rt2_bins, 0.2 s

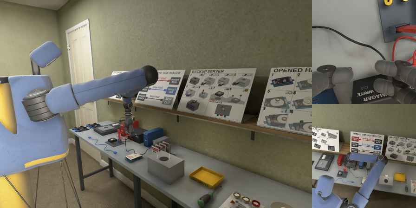R 643 118 90, 4 8 -100, 5 100 8, 30, tips 0 -27 158, 15 25 160, -15 26 160. Base. Camera 142 -1267 621, 47 86 -18, 87 -48 -3

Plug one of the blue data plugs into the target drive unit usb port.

0 119 113 127 125 132 81 206 128 128 128 128 128 128 128 128 128 128 128 128
